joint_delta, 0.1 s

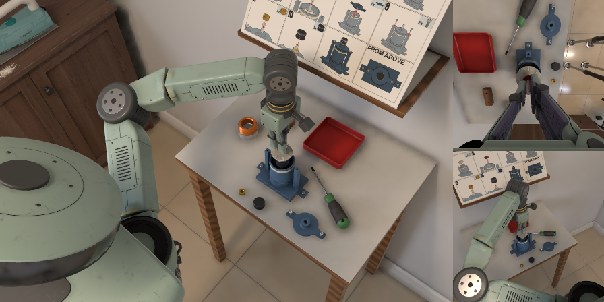R joints -58 107 71 108 68 102 35, 663 7 171, 0 0 -100, -100 0 0, 7. Torso joints 597. Base. Camera 140 -396 1064, 38 45 -81, 66 -74 -10

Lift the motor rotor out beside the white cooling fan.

R504516482480483517506493 B500500500
